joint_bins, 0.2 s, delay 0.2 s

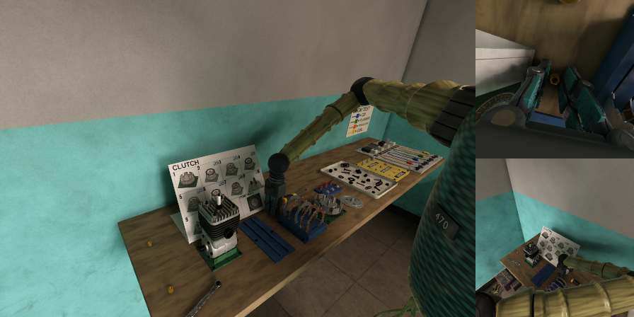R joints 102 82 39 119 70 56 -10, 478 -497 20, 1 0 -100, -80 60 -1, 24. Torso joints 811. Base. Camera 453 347 642, 21 -89 -41, -97 -24 4

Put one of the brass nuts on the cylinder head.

128 128 128 128 128 128 125 0 128 128 128 128
